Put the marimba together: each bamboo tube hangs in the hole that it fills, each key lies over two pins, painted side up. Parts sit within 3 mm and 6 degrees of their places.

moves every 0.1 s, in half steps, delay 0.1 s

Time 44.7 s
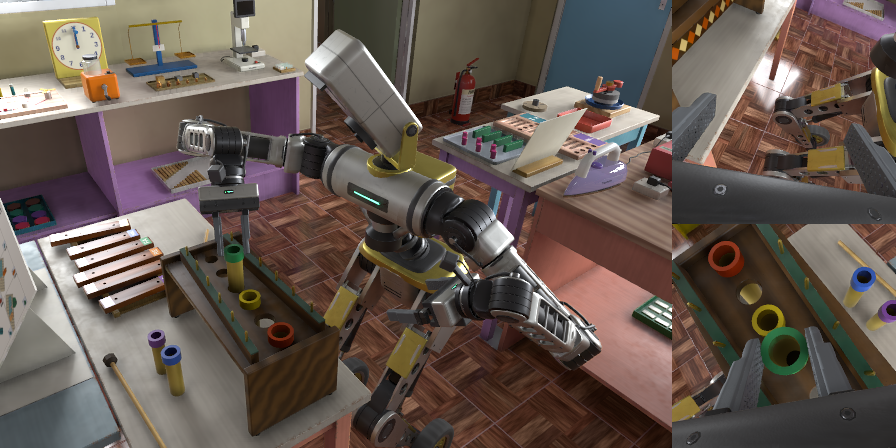C532 R457653460512578439402500480036e422633555 L541664446440552561570497571110e621683439

R500564502
R500558502
R500552500
R500538500
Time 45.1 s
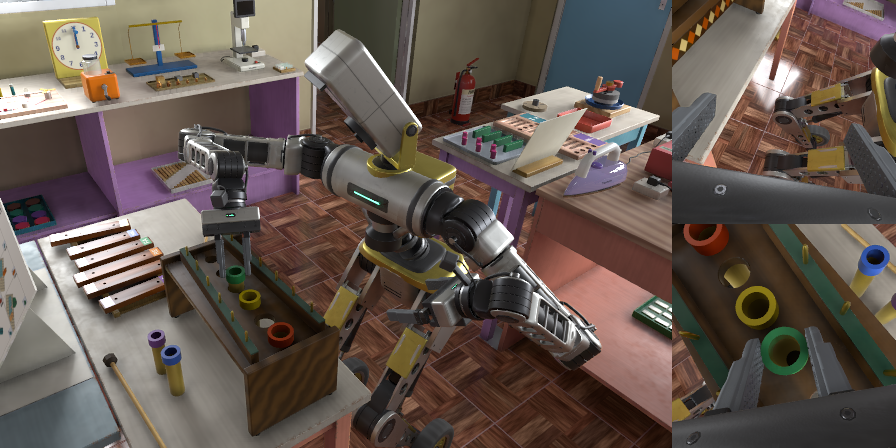C532 R457666460512578439402500480036e421640557 L541664446440552561570497571110e621683439

R500524500
R500512500
hold
hold
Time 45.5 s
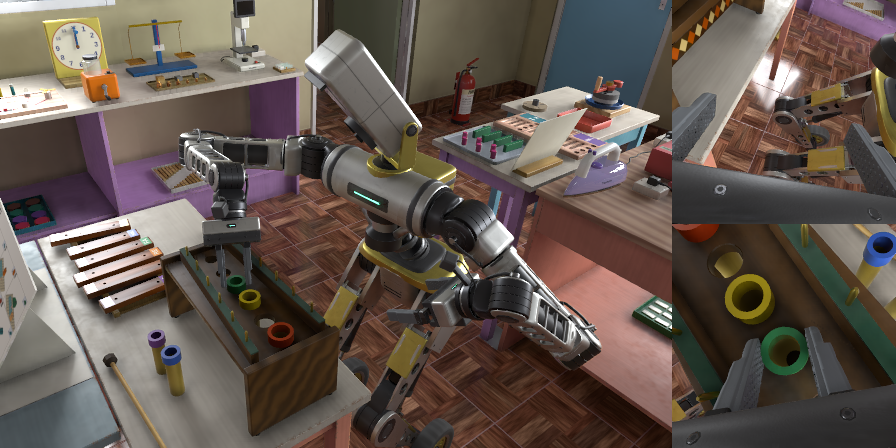C532 R457669460512578439402500480036e421641557 L541664446440552561570497571110e621683439

R500500500500500500514
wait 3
R500500500
hold
hold
R500482500e502484498
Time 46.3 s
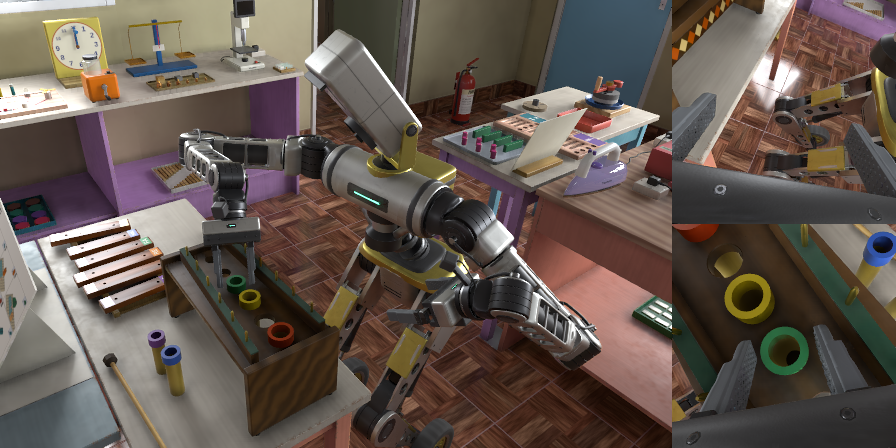C532 R457669460512578439402500480050e421641557 L541664446440552561570497571110e621683439

R498460498500498500500
R490440485498494500500
R476432469498488498500
R459446447496482497500
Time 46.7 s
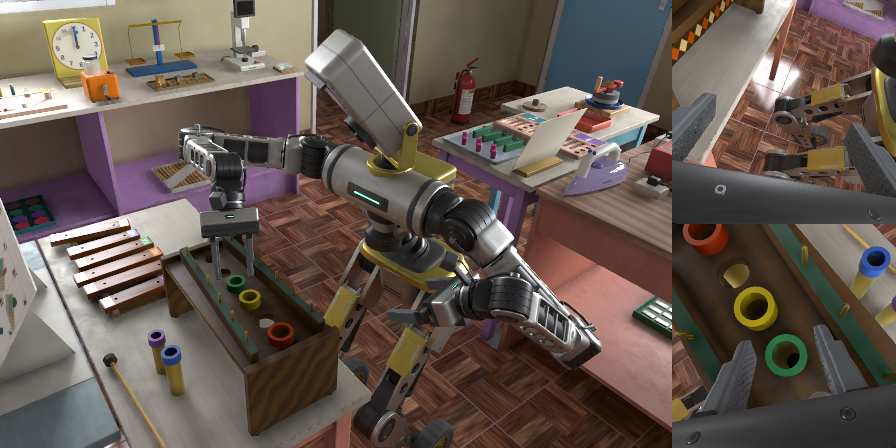C532 R456660458514578439403500477050e421636554 L541664446440552561570497571110e621683439

R447472428494478497500
R440498421494476497500
R438514421494478497500
R440534425492478499500
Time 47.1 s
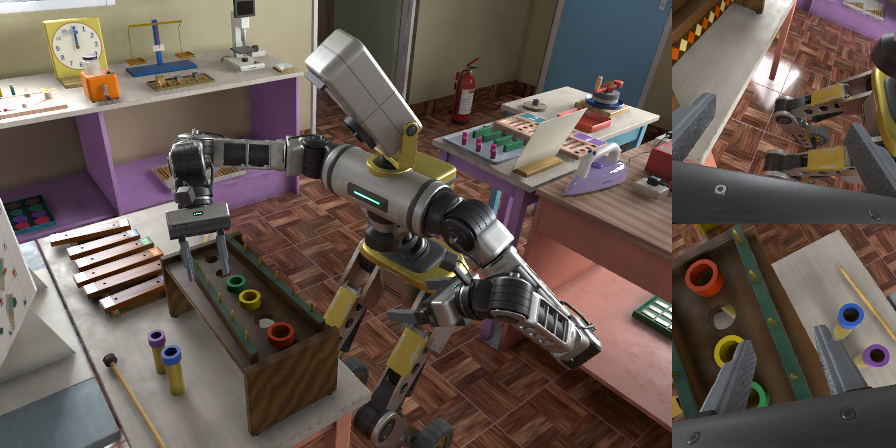C532 R444655443527575439408501461050e423639542 L541664446440552561570497571110e621683439

R445552432492480499500
R455566443494482499500
R466572456496484499500
R478562472496490500500
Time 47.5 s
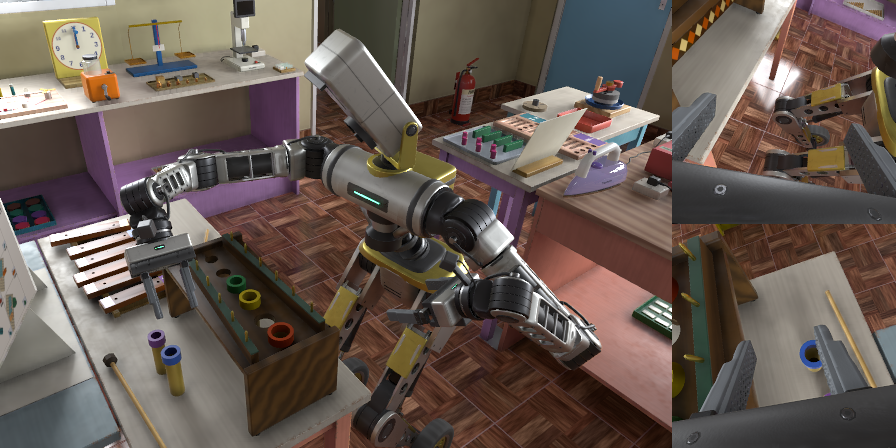C532 R434666429537572441415501448050e427647529 L541664446440552561570497572110e621683439

R490546487498494500500
R496524497498498500500
hold
hold
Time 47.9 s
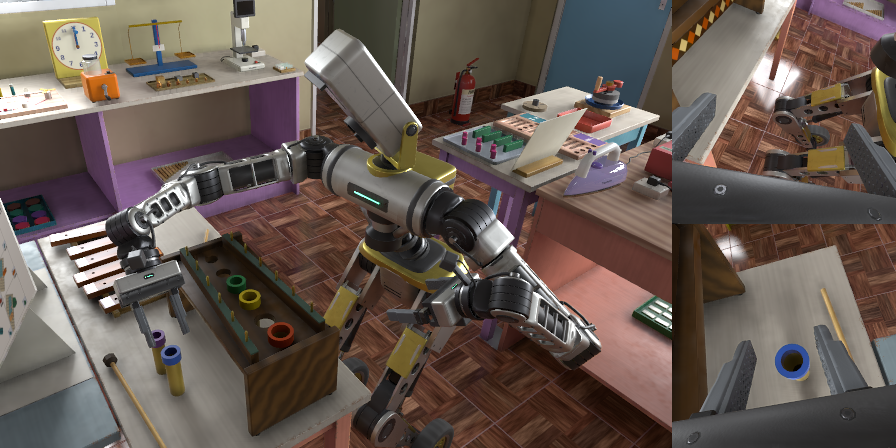C532 R432674427540571441417500444050e428650527 L541664446440552561570497571110e621683439

R500500500
R500504500
R500518502
R498534502
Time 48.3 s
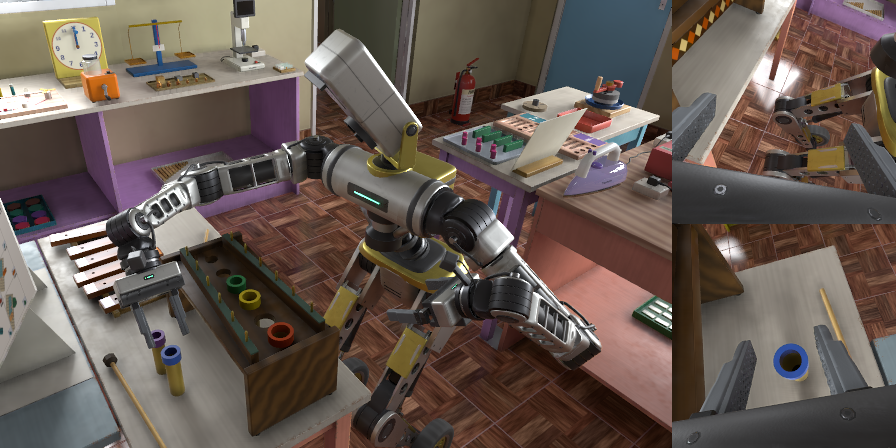C532 R432676427539571441417500445050e428651528 L541664446440552561570497571110e621683439

R498538502
R500532500500500502500
R500528502
R500524500500500500500
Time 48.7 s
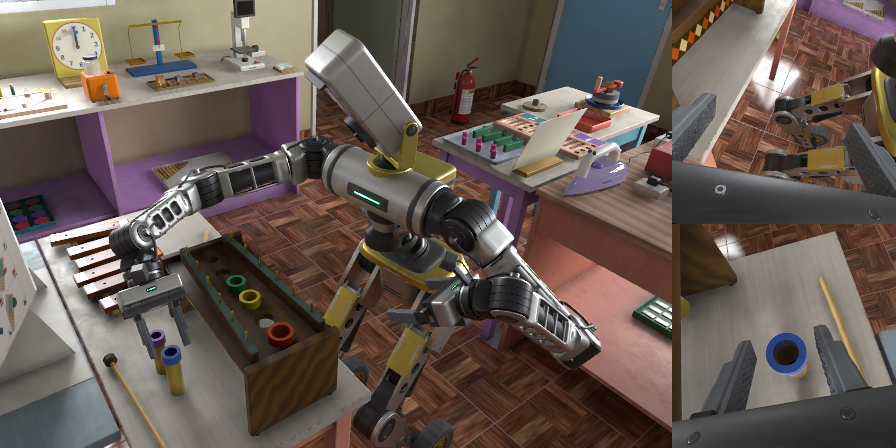C532 R432683427539571441417500445050e428654529 L541664446440552561570497571110e621683439

R500514500
hold
hold
hold
R500500500500500500460
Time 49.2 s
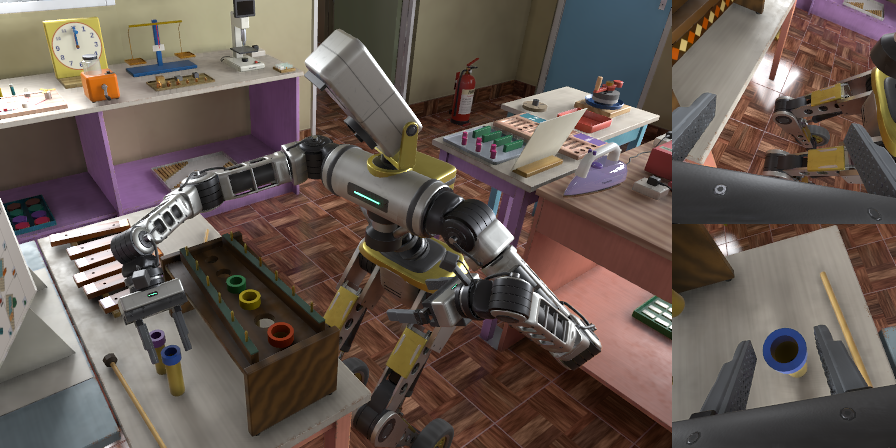C532 R432685427539571441417500445050e428655529 L541664446440552561570497571110e621683439

R500500500500500500460
R500500500500500500460
R500500500500500500490
R500498500500500500490
R500484500500500500490
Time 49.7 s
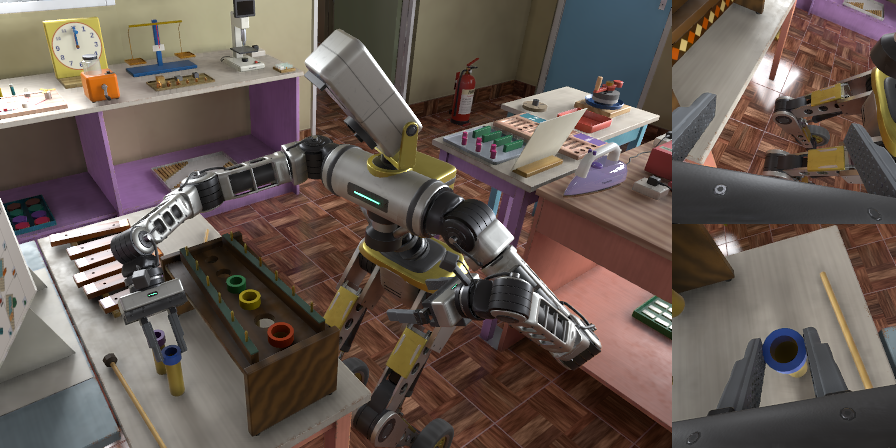C532 R432685427539571441417500445033e428655529 L541664446440552561570497571110e621683439

R500466500500502500500
R500444502500506500500
R500426504500514500500
R503408512500524500500
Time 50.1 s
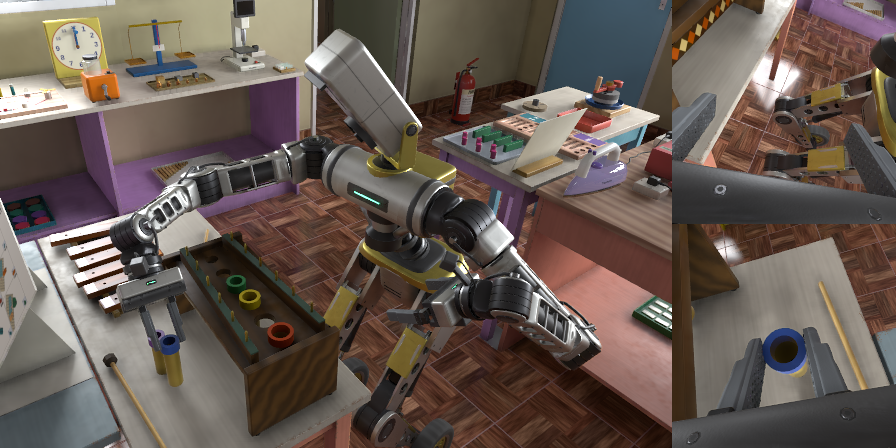C532 R432674427536571439414500449033e427650530 L541664446440552561570497571110e621683439

R504400518500530500500
R507396521500534500500
R509398525500536500500e492436535
R510404529500536500500e496438535
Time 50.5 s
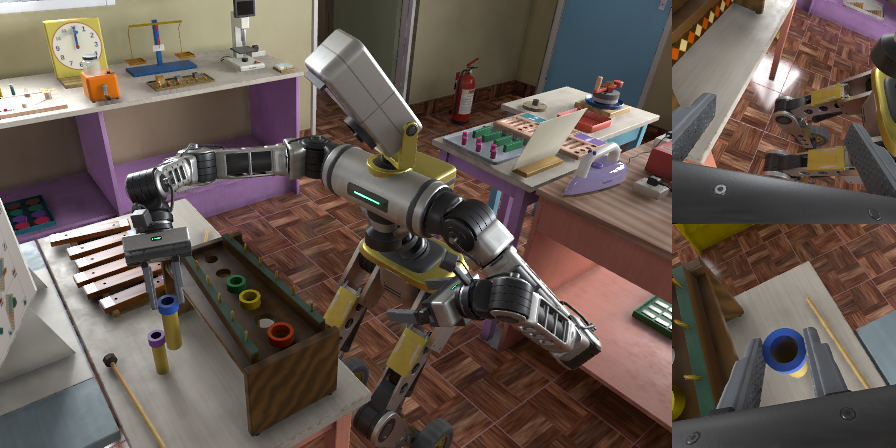C532 R433652432520571432404499471033e425638537 L541664446440552561570497571110e621683439

R510412531500536500500e501440528
R512422533500536498500
R515428536500536498500
R513440543500536500500
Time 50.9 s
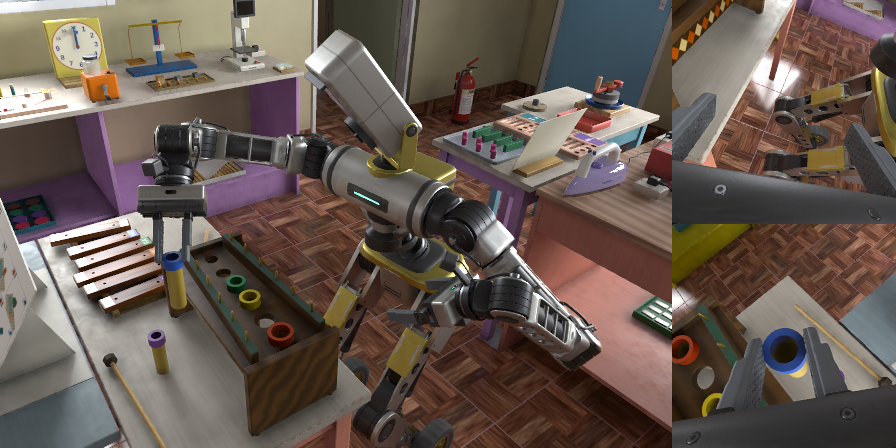C532 R436635439502571429400500497033e425626543 L541664446440552561570497571110e621683439

R516454546500536500500
R518472550500536500500
R519488552500538500500
R519498552502538498500
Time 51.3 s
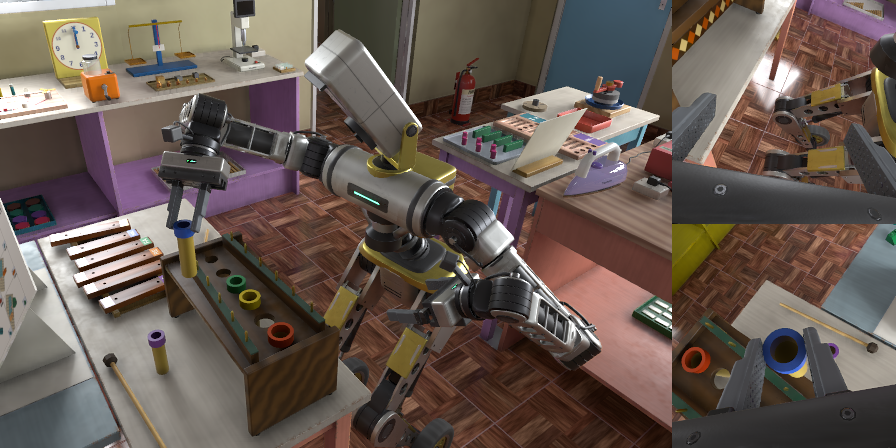C532 R439628450482570431403499524033e426619549 L541664446440552561570497571110e621683439

R519504552502536498500
R521508554500536500500
R521512554500536500500
R521520554500536498500
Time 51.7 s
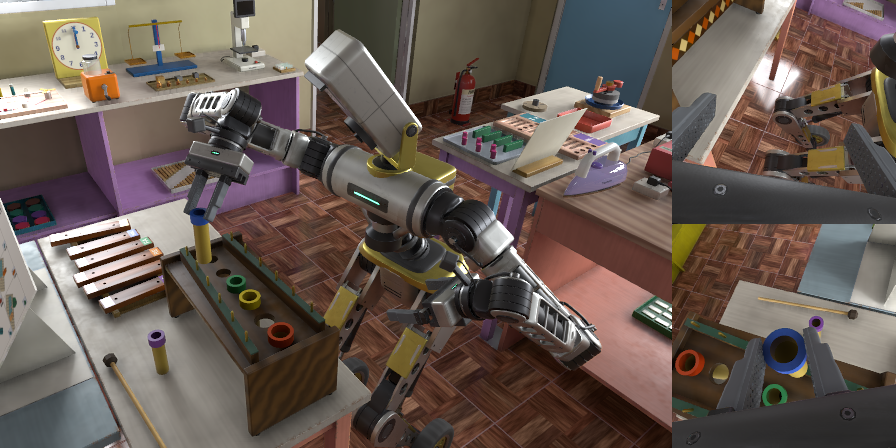C532 R443629461465570438413500549033e427614553 L541664446440552561570497571110e621683439

R519530552502536498500
R516546544502534500500
R512560535500530500500e503494494
R506558519500520500500
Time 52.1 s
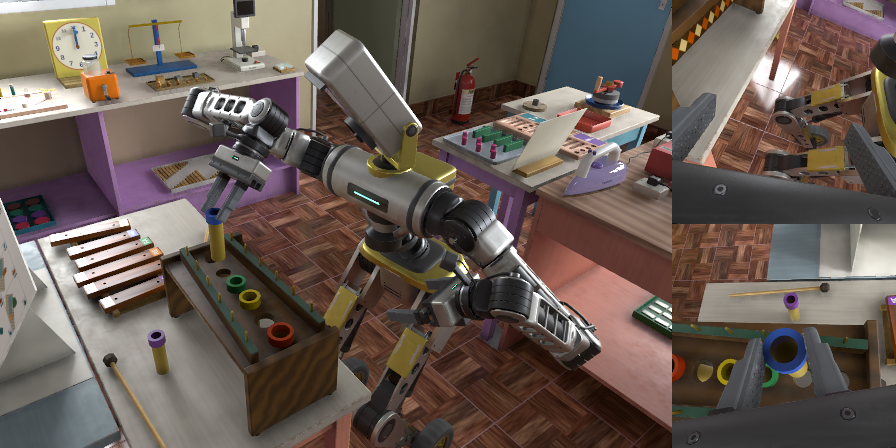C532 R447639471451570449428500569033e428613553 L541664446440552561570497571110e621683439

R501542508
R500524502502502498500
hold
hold
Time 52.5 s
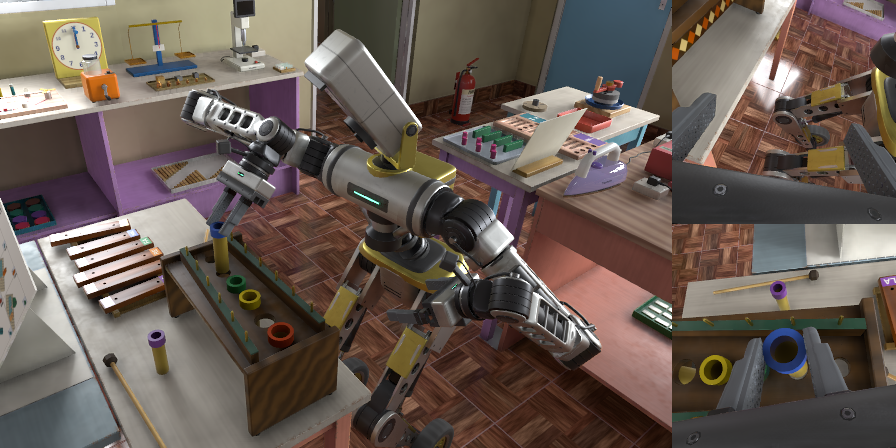C532 R447644472449571451430500572033e428614553 L541664446440552561570497571110e621683439

hold
R500508500500502500500
R500516500
R500518500
R500520500
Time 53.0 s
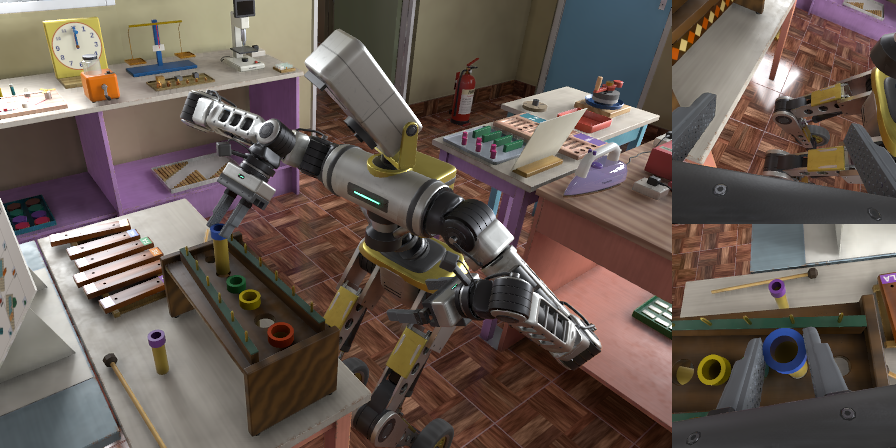C532 R447647472449571452431500572033e427615552 L541664446440552561570497571110e621683439

R500526500
R500538500
R500552500
R500564500
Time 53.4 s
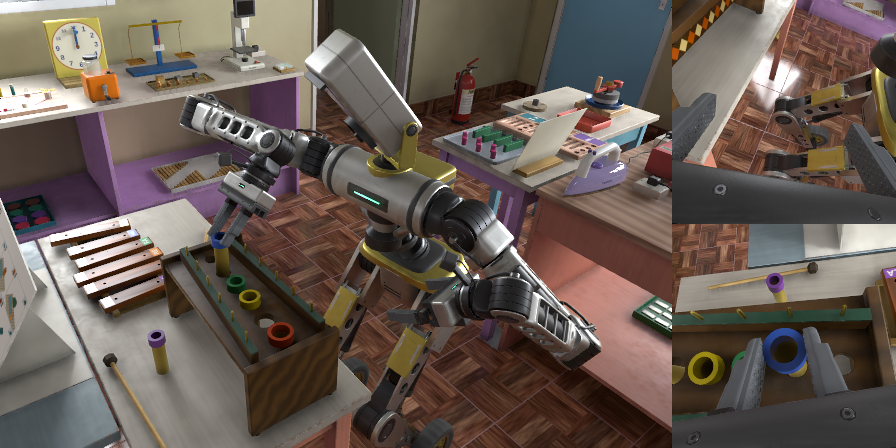C532 R447653472449571452431500572033e426618551 L541664446440552561570497571110e621683439

R500566500
R500560500e493522493
R500544500
R502530500
